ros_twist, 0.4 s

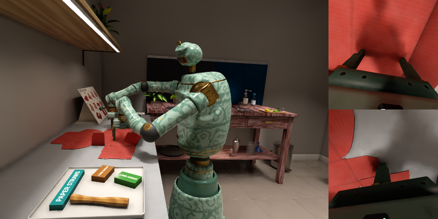R 583 -221 13, 0 -9 -100, -5 -99 9, 0. L 482 33 15, -1 -8 -100, -100 6 0, 99. Base. Camera 383 1105 384, -12 -98 -17, -99 11 5

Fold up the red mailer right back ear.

right_twist: {linear: {x: 0.001, y: 0.005, z: 0.038}, angular: {x: 0.00, y: 0.00, z: 0.00}}
right_gripper: {position: 0.000}
left_twist: {linear: {x: 0.000, y: 0.000, z: 0.000}, angular: {x: 0.00, y: 0.00, z: 0.00}}
left_gripper: {position: 0.100}
cmd_vel: {linear: {x: 0.000, y: 0.000}, angular: {z: 0.002}}
